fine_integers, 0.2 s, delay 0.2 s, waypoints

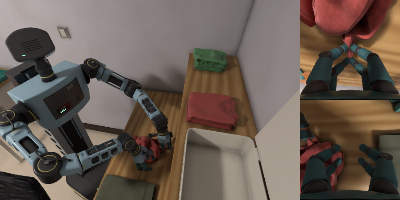R 575 21 71, 38 19 -90, 24 -96 -10, 40, tips 18 -28 131, 19 28 131, -19 28 131, -19 -28 131. L 609 178 38, 20 6 -98, -41 91 -3, 0, tips 19 7 132, 19 -9 132, -19 -6 132, -19 4 133. Base. Camera 828 -333 921, -39 63 -67, 87 49 -5
57515,2118,7094,-29078,-3275,-6157,4008,1840,-2832,13097,1857,2796,13104,-1857,2784,13115,-1857,-2777,13084,60920,17845,3793,-6247,28700,217,0,1870,673,13194,1857,-925,13236,-1857,-565,13238,-1857,401,13291,0,0,0

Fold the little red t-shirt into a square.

57557,2822,7028,-29080,-3216,-6143,4008,1840,-2838,13095,1857,2855,13101,-1857,2846,13112,-1857,-2788,13079,59889,20343,5276,-8977,27902,-527,0,1872,-937,12392,1857,1388,12032,-1857,1559,12029,-1857,-1916,11885,1,-22,-4
